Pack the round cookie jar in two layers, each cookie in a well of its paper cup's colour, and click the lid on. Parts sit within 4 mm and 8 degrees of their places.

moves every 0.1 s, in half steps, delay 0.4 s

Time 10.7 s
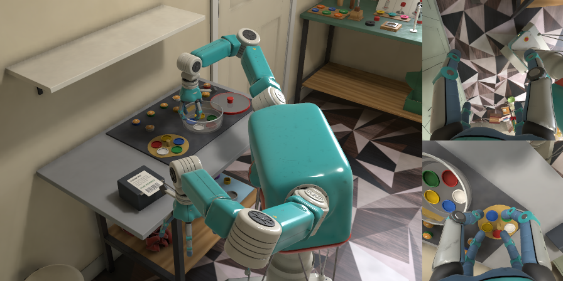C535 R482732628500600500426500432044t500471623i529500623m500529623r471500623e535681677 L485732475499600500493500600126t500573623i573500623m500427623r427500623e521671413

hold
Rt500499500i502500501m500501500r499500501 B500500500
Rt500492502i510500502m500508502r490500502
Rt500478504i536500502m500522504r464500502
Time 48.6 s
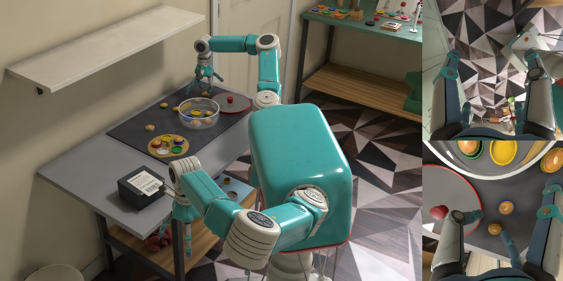C535 R493752716500600499447500585045t500471623i596500608m500529623r404500608e556688681 L484732475499600500494500600126t500573623i573500623m500427623r427500623e520671413

hold
hold
hold
hold
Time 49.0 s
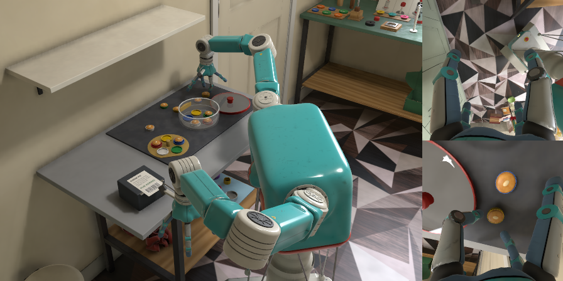C535 R494755724500600500455500589045t500471623i596500608m500529623r404500608e552688681 L484732475500600500494500600126t500573623i573500623m500427623r427500623e521671413

R497508501
R493518501
R493528501
R496532500t500503500m500496500
R500524500t500504500
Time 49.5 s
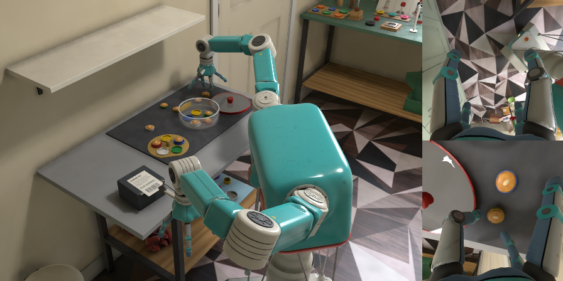C535 R494756724500600500455500589045t500471623i596500608m500529623r404500608e552688681 L484732475500600500494500600126t500573623i573500623m500427623r427500623e520671413

R500512500t500504500m500495500
R500502500t500504500m500495500
Rt500504500m500495500
Rt500504500m500495500
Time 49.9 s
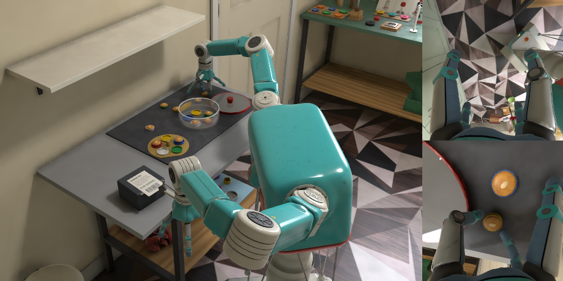C535 R493763724500600500455500590041t500473623i596500608m500527623r404500608e549689681 L484732475500600500494500600126t500573623i573500623m500427623r427500623e520671413

R501496498t500501500m500499500
R500488496500496500500t500503498i498500502m500494497r502500502
R499478488500488500500t500504498i495500504m500492497r505500504
R494454471499472502500t500506498i495500504m500491497r505500504
R490432453499456502500i495500504m500492497r505500504e536498500
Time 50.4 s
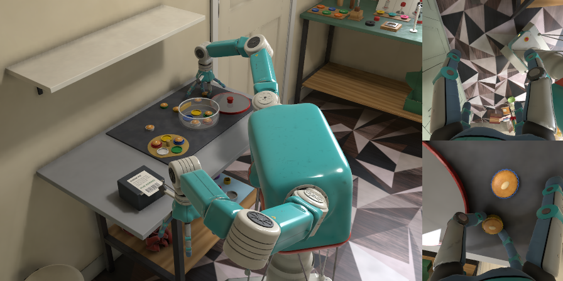C535 R493763724500600500455500589033t500477623i596500608m500523623r404500608e548689681 L484732475500600500494500600126t500573623i573500623m500427623r427500623e520671413

R488426443500444500500i495500504r505500504e534502499
R486438437500438500500i495500504r505500504
R486460433498436499500i494500504r506500504
R486480433498436499500i497500502r506500504
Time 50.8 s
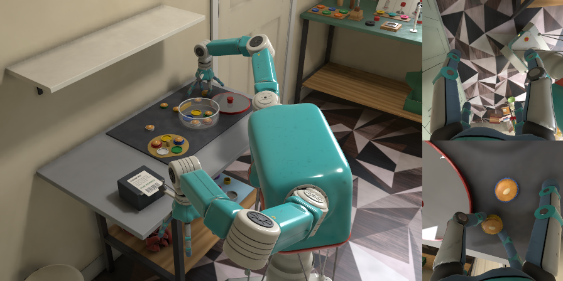C535 R492758721500600500446500584031t500477623i592500612m500522623r408500611e551688681 L484732475500600500494500600126t500573623i573500623m500427623r427500623e520671413

R485494435500434500500
R485498435500436500500i498500501r504500502
R486498433498436499500
R486498437498438499500
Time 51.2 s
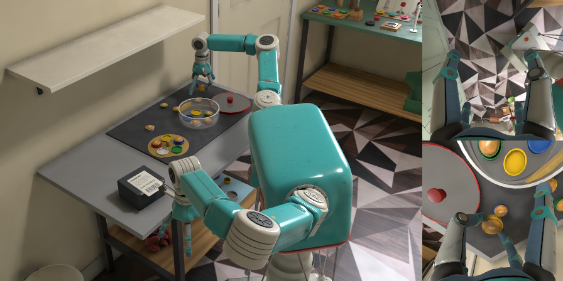C535 R489745705500600500412500547031t500477623i586500617m500522623r414500616e558688681 L484732475500600500494500600126t500573623i573500623m500427623r427500623e520671413

R487502445498446499500i498500501
R488504456500458500500
R494504472500474500500
R500502487498488499500
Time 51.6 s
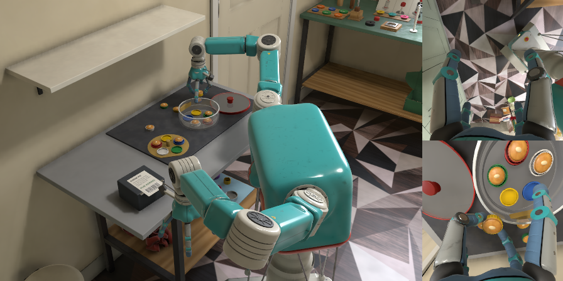C535 R486745691500600500400500499031t500477623i584500618m500522623r419500619e558688681 L484732475500600500494500600126t500573623i573500623m500427623r427500623e520671413

hold
R501498498
R500498500
hold
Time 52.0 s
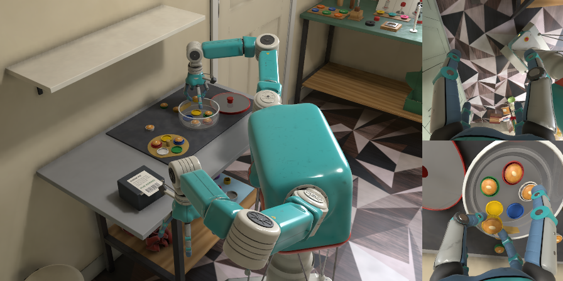C535 R484746683500600500404500472031t500477623i582500619m500522623r419500619e557688681 L484732475500600500494500600126t500573623i573500623m500427623r427500623e520671413

hold
R500504500
R500512500502500501500
R499526502
R499536502e496508503
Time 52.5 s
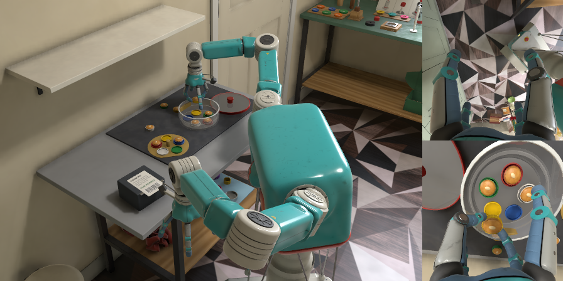C535 R483746682500600499404500472031t500477623i582500619m500522623r419500619e556688681 L484732475500600500494500600126t500573623i573500623m500427623r427500623e520671413

R499540502
R498538499
R502532501
R502522501t500504498m500495498
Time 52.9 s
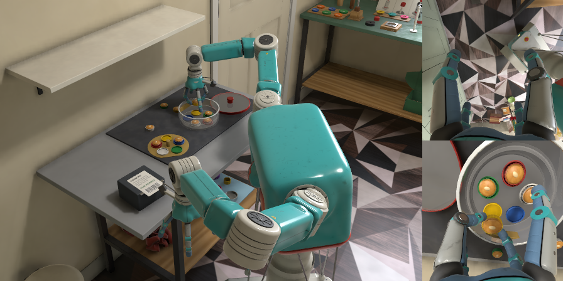C535 R483752683500600500404500472031t500477623i582500619m500522623r419500619e556688681 L484732475500600500494500600126t500573623i573500623m500427623r427500623e521671413

R502512501t500501500m500498500
R501506498t500499500m500501500
Rt500498500m500502500
Rt500497500m500503500
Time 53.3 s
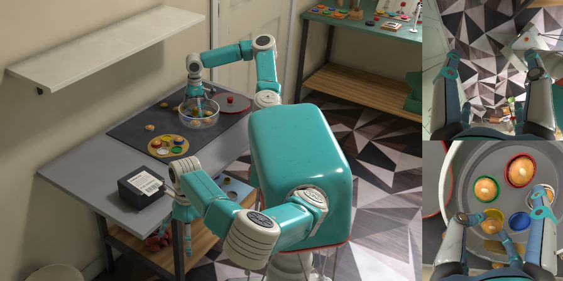C535 R483759683500600500404500472031t500477623i582500619m500522623r419500619e554689681 L484732475500600500494500600126t500573623i573500623m500427623r427500623e521671413

R502494501t500496500m500504500
R502486501t500496500i507500496m500505500r493500496
R502470501i510500493r490500494
R501454503i510500493r490500493
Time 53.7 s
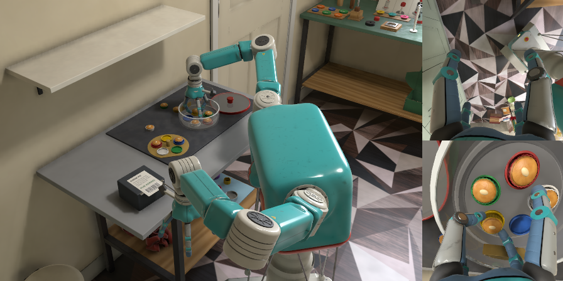C535 R483761682500600500404500472036t500475623i582500619m500524623r419500619e554689681 L484732475500600500494500600126t500573623i573500623m500427623r427500623e521671413

R502442510500496500500i507500494r491500493
R503440521500488500500i505500496
R506458547498476499500i502500498
R508478573498466499500i503500497r498500498
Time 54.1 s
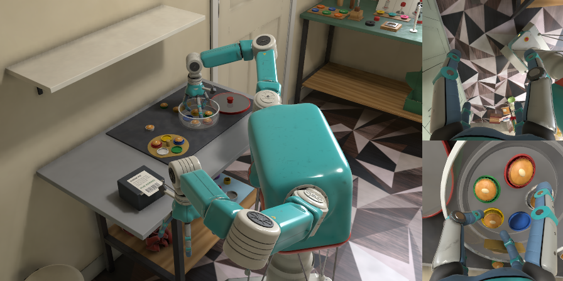C535 R483755683500600500404500472044t500471623i591500613m500529623r411500614e555688681 L484732475500600500494500600126t500573623i573500623m500427623r427500623e520671413

R510492588500460500500
R512500588500458500500i503500497r499500499
R509512572500466500500
R506522550500476500500
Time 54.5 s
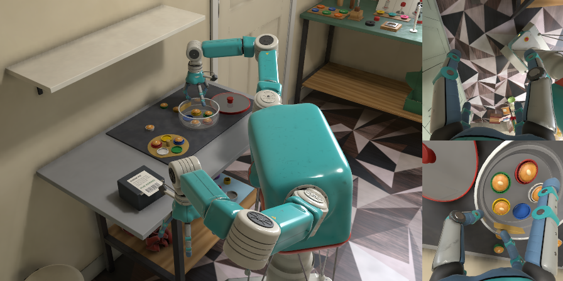C535 R484746690500600500408500460045t500471623i594500611m500529623r405500610e556688681 L484732475500600500494500600126t500573623i573500623m500427623r427500623e520671413

R503520526500486500500
R500512509
R502506501
hold
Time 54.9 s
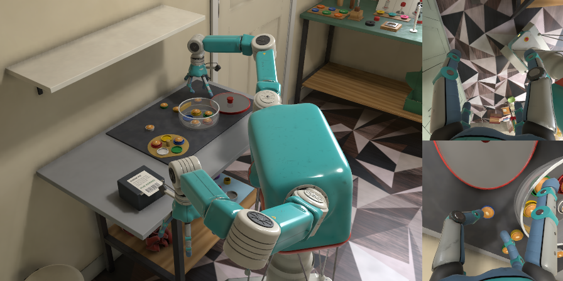C535 R485749708500600499424499436045t500471623i593500611m500529623r404500608e553688681 L484732475500600500494500600126t500573623i573500623m500427623r427500623e521671413

hold
hold
hold
R497506501
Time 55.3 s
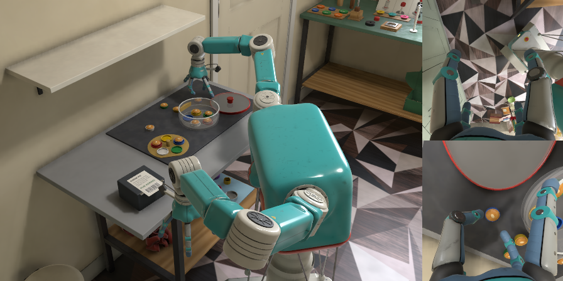C535 R485751709500600499425500434045t500471623i593500611m500529623r404500608e552688681 L484732475500600500494500600126t500573623i573500623m500427623r427500623e521671413

R495516502
R495530502
R496540500
R498538499
R500532500t500504500i503500497m500496500
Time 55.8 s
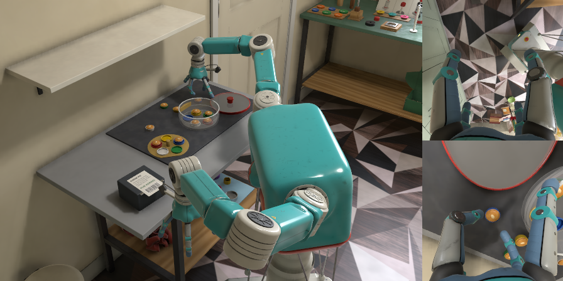C535 R485753710500600500425500434045t500471623i593500611m500529623r404500608e551688681 L484732475500600500494500600126t500573623i573500623m500427623r427500623e520671413

R501520498t500505500m500495500
R501510498t500505500m500495500
Rt500505500m500495500
Rt500505500i503500497m500495500
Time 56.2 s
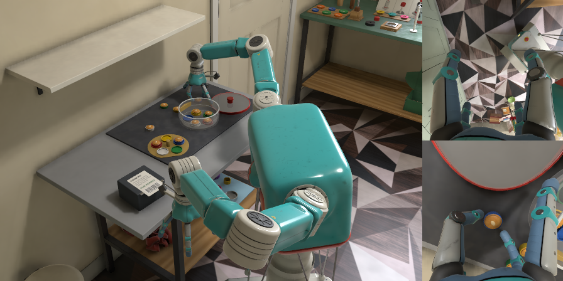C535 R484761710500600499425500434043t500472623i593500611m500528623r404500608e549689681 L484732475500600500494500600126t500573623i573500623m500427623r427500623e520671413

Rt500501500m500499500
R502496501t500503498i502500498m500494497r501500501
R502490501t500505497i499500500m500491496r503500503
R502478501t500506498i498500502r505500504
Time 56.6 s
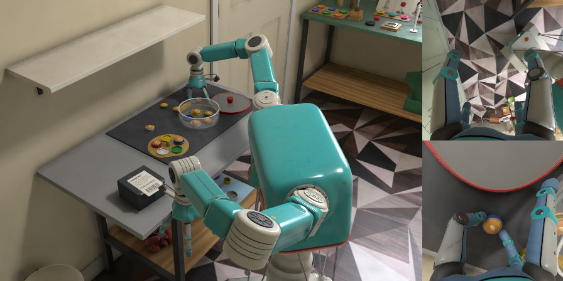C535 R484763709500600499425500434033t500477624i593500611m500524624r404500608e548689681 L484732475500600500494500600126t500573623i573500623m500427623r427500623e520671413

R500454500i498500502r505500504
R501434498i499500501r505500504
R500430496500496500500t500506498i499500501r505500504e515504501
R497438487500490500500r506500504
R491458464500478500500
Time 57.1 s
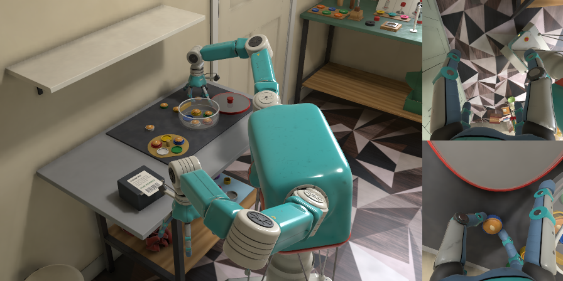C535 R484760710500600499425500434032t500477623i590500614m500522623r407500611e550689681 L484732475500600500494500600126t500573623i573500623m500427623r427500623e520671413

R487482440501462498500i499500501r505500503
R481492417500448500500r505500503
R477496406500440500500
R476500404500440500500
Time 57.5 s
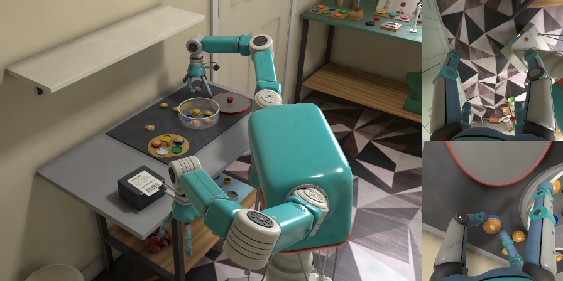C535 R483746707499600500429499430031t500478623i589500615m500522623r413500616e552689681 L484732475500600500494500600126t500573623i573500623m500427623r427500623e520671413

R475502407498442499500
R479504420497450501500
R484502437499460502500
R493500461500474500500
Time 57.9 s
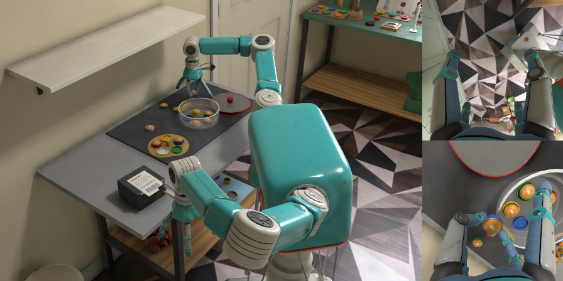C535 R479745689500600501462501408031t500478623i588500615m500522623r418500619e551688681 L484732475500600500494500600126t500573623i573500623m500427623r427500623e520671413

R496500480498488499500
R499500493498496499500
hold
hold
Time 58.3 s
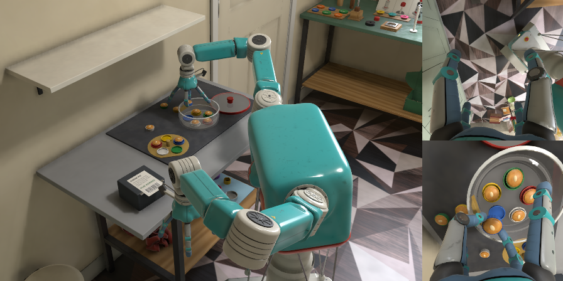C535 R475746674500600500493500400031t500478623i588500615m500522623r419500619e548688681 L484732475500600500494500600126t500573623i573500623m500427623r427500623e520671413

hold
hold
R502502501
R504512502
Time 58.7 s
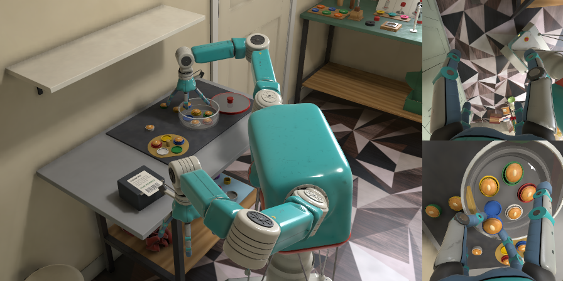C535 R475746671500600500499500400031t500478623i588500615m500522623r419500619e547688681 L484732475500600500494500600126t500573623i573500623m500427623r427500623e520671413

R504526502
R504536500
R503540499502498501500
R500538500
R500530500
R502522501t500505498m500495498
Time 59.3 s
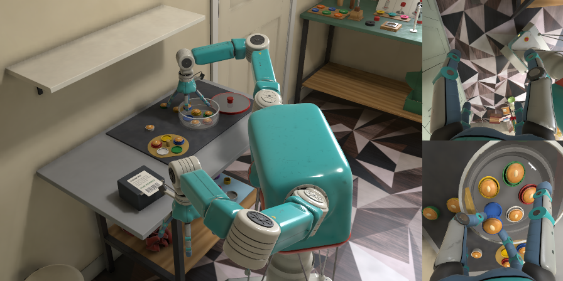C535 R475751672500600499499499400031t500478623i588500615m500522623r419500619e547688681 L484732475500600500494500600126t500573623i573500623m500427623r427500623e520671413

R503512499t500502499m500498499
R501504498t500499500m500501500
R500500500t500497500m500502500
Rt500496500m500503500
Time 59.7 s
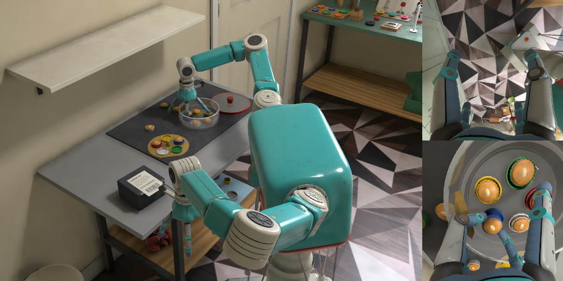C535 R475759672500600500499500400031t500478623i588500615m500522623r419500619e546688681 L484732475500600500494500600126t500573623i573500623m500427623r427500623e520671413

R502494501t500496500m500504500
R503486499t500496500i504500497m500504500r493500495
R503464499i505500496r489500493
R499446502r488500492
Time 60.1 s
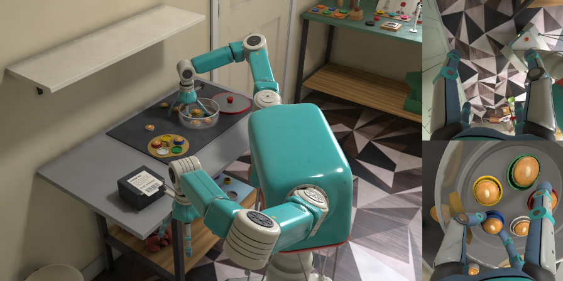C535 R475760671500600500499500400036t500476623i588500615m500525623r419500619e545688681 L484732475500600500494500600126t500573623i573500623m500427623r427500623e520671413

R490438511500496500500i504500497r491500494
R478442522498492499500r495500496
R455462545498484499500i503500497
R434488566500476500500i503500497
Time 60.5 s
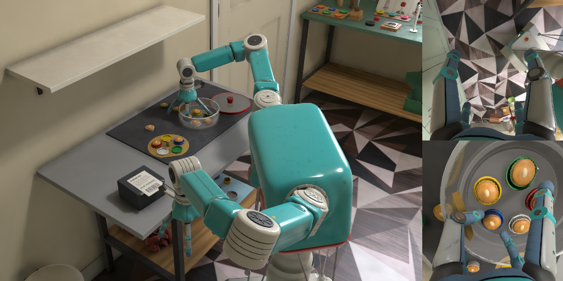C535 R475755671500600500500500400044t500471623i591500613m500528623r411500614e547688681 L484732475500600500494500600126t500573623i573500623m500427623r427500623e520671413

R422510577500472500500r499500499
R421522579500470500500r499500499e408506479
R430532570500474500500
R444534555502480501500
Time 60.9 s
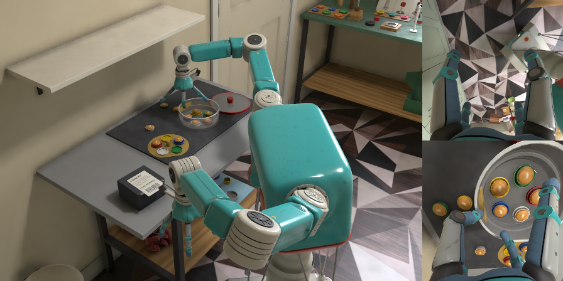C535 R468746679500600500509499400044t500471623i594500611m500529623r405500610e538688680 L484732475499600500494500600126t500573623i573500623m500427623r427500623e520671413

R466530537502486501500
R484514519501492503500r498500498
R496502507
R501498503
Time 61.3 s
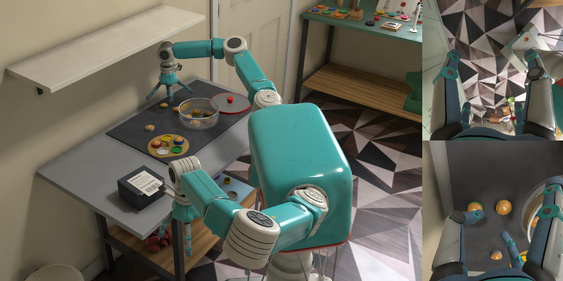C535 R451752694501600499528499404044t500471623i596500608m500529623r405500610e519691675 L484732475499600500494500600126t500573623i573500623m500427623r427500623e521671413

hold
hold
hold
R497506501
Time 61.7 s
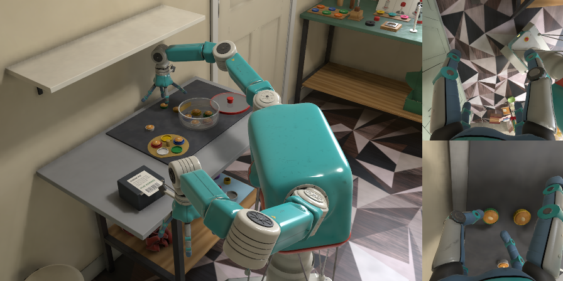C535 R448755698500600499533500406044t500471623i596500608m500529623r405500610e516692674 L484732475500600500494500600126t500573623i573500623m500427623r427500623e520671413

R493518501
R493528501
R497530501t500504500m500496500r499500499
R500522500t500505500m500495500
R503512499t500505500
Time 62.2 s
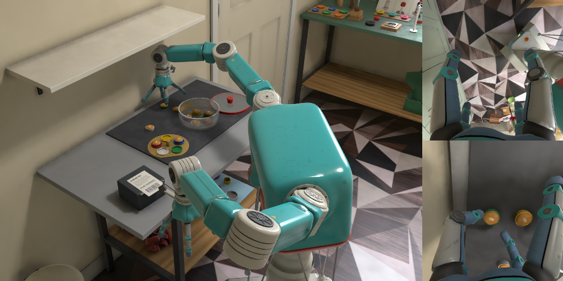C535 R447757698500600500533500406044t500471623i596500608m500529623r405500610e515693674 L484732475500600500494500600126t500573623i573500623m500427623r427500623e520671413

Rt500505500m500495500r498500498
R502498501t500505500m500495500
Rt500501500m500499500
Rt500503498i499500501m500494497r499500499
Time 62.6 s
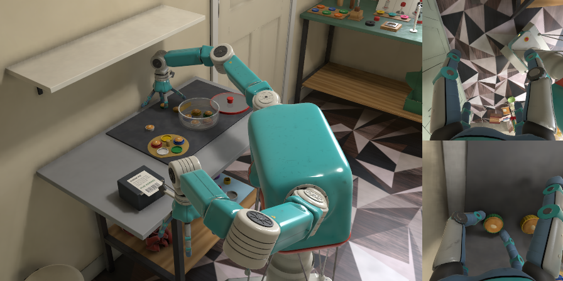C535 R446762698500600500533500406037t500475623i596500608m500526623r406500610e514695674 L484732475500600500494500600126t500573623i573500623m500427623r427500623e520671413

R503488499t500505497i496500504m500491496r501500501
R504476493t500506498i495500504r503500503
R507450472i495500504r504500503
R513430446t500506498i495500504r504500503
R522434415501498498500i495500504r503500502
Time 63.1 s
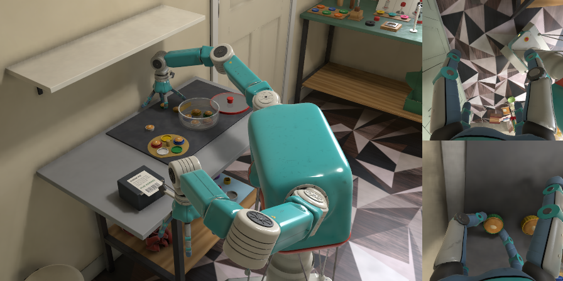C535 R446762698500600500533500406032t500477623i595500609m500523623r407500611e514695674 L484732475500600500494500600126t500573623i573500623m500427623r427500623e520671413

R527452391i494500504r504500503
R530474381500498500500
R531488379
R530496381500498500500i497500502r501500500e512486499
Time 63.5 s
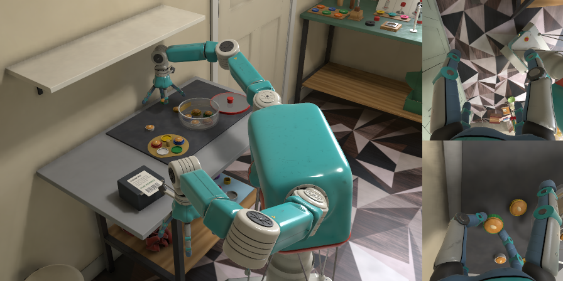C535 R449750687500600500534500406031t500478623i589500614m500523623r411500615e521689676 L484732475500600500494500600126t500573623i573500623m500427623r427500623e520671413

R529500378
R529500378497498501500
R531504379497496501500r503500502
R531514379
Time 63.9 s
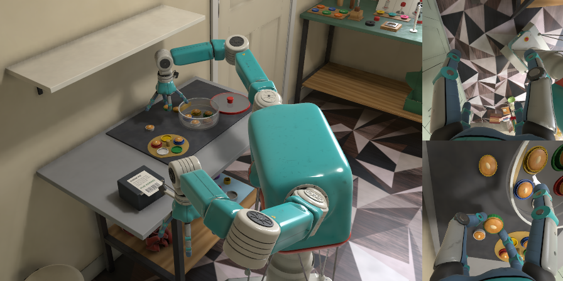C535 R456747661500600501535501406031t500478623i584500617m500523623r414500617e527686677 L484732475500600500494500600126t500573623i573500623m500427623r427500623e520671413

R527520382500498500500
R525522396e452490474
R521518417
R514512449
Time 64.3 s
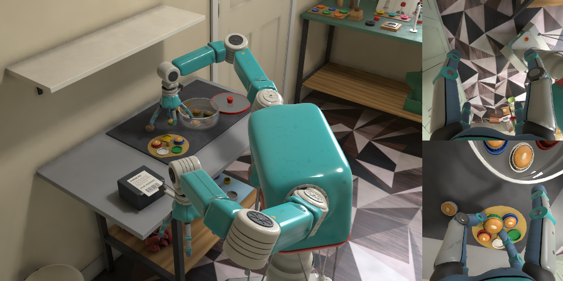C535 R462749634500600500537500407031t500478623i582500619m500523623r416500618e522685675 L484732475500600500494500600126t500573623i573500623m500427623r427500623e520671413

R507506477
R504500491
R502498496500498500500
hold
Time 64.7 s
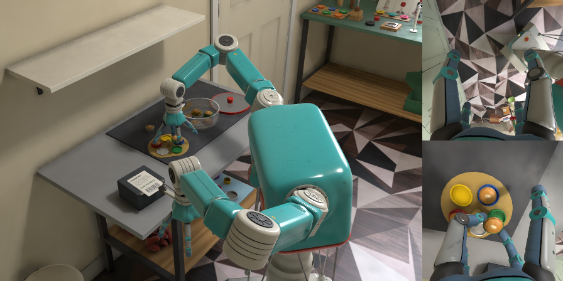C535 R467753616500600500537500407031t500478623i582500619m500523623r418500619e514684670 L484732475500600500494500600126t500573623i573500623m500427623r427500623e520671413

hold
hold
R500502500
R500508500
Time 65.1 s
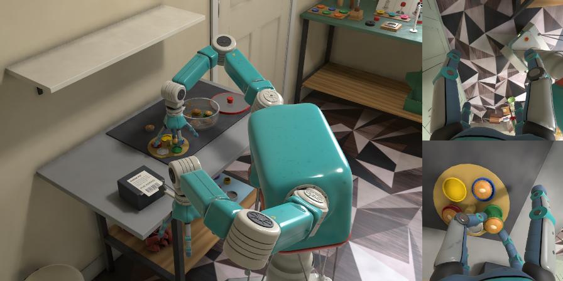C535 R467754615500600500538500407031t500478623i582500619m500523623r418500619e513684670 L484732475500600500494500600126t500573623i573500623m500427623r427500623e520671413

R500518500
R500524500500498500500
R500524500
R500518500t500505498m500495498
R500510500t500502500m500498500
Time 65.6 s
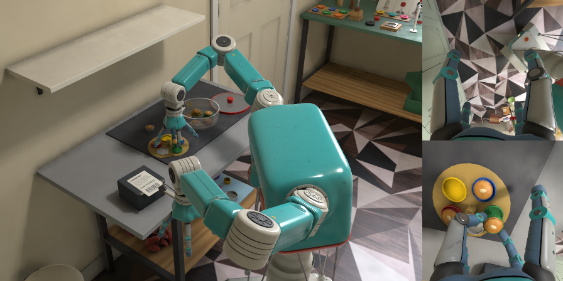C535 R467755615500600500538500407031t500478623i582500619m500523623r418500619e512685669 L484732475500600500494500600126t500573623i573500623m500427623r427500623e520671413

Rt500499500m500501500
R502500501t500498500m500502500
Rt500496500m500503500
R503494499t500496500m500504500
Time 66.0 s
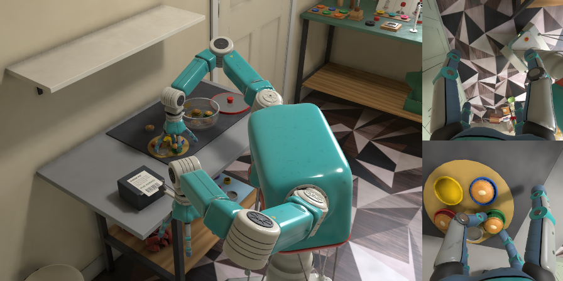C535 R467760615500600500539500408032t500478623i582500619m500523623r418500619e511686669 L484732475500600500494500600126t500573623i573500623m500427623r427500623e520671413

R502486501t500495500i507500496m500505500r493500496
R501466503i510500493m500503500r490500493
R502448510
R501434534500504500500i507500494r493500494
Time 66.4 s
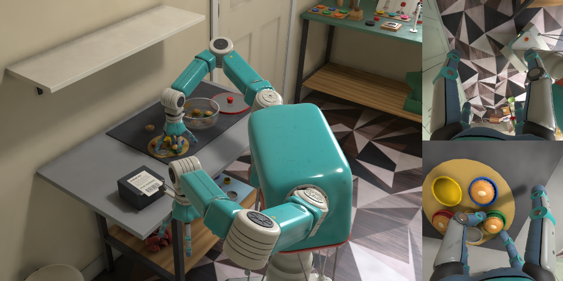C535 R467761615500600500539500408037t500475623i582500619m500525623r418500619e511686669 L484732475500600500494500600126t500573623i573500623m500427623r427500623e520671413

R498430562498508499500t500496499i505500495m500504500r494500495
R499446589498510499500t500488499i504500496m500513500
R499468602500510500500t500481500m500520500
R500488596502510501500t500476500i501500499m500525500
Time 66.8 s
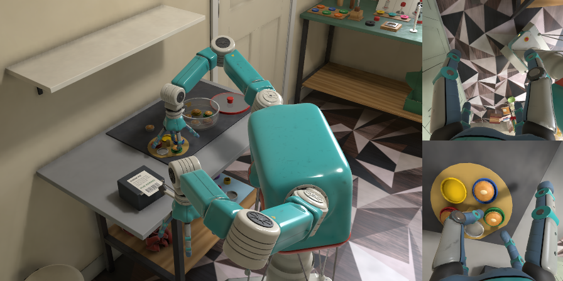C535 R467753617500600500539500408045t500471623i591500613m500529623r409500613e515684671 L484732475500600500494500600126t500573623i573500623m500427623r427500623e520671413

R499496578502508501500t500474500m500527500
R498498548500506500500t500478500m500525500
R500498522m500517499
R501498507
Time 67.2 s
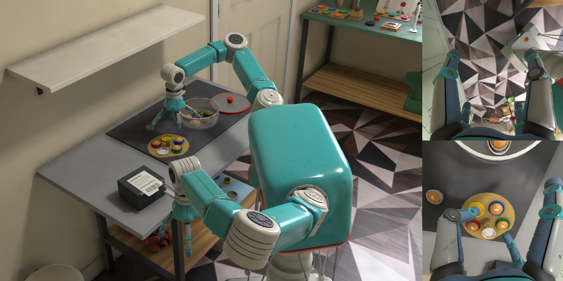C535 R466744636500600499532500405074t500456623i595500609m500543623r404500609e528685677 L484732475500600500494500600126t500573623i573500623m500427623r427500623e520671413

Rt500496500
hold
Rm500501500
Ri500500501
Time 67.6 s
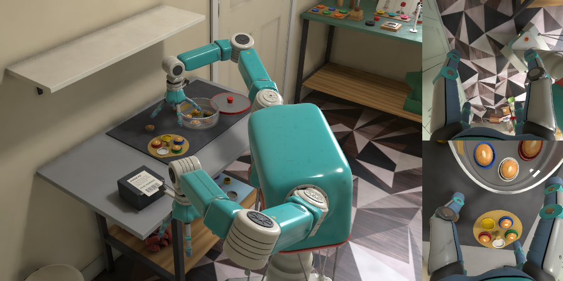C535 R465744645500600499528499404126t500430623i595500609m500571623r404500609e531686678 L484732475500600500494500600126t500573623i573500623m500427623r427500623e520671413

Ri497500503r503500502
Ri489500508r510500508
Ri482500512r518500512
Ri481500511r520500512
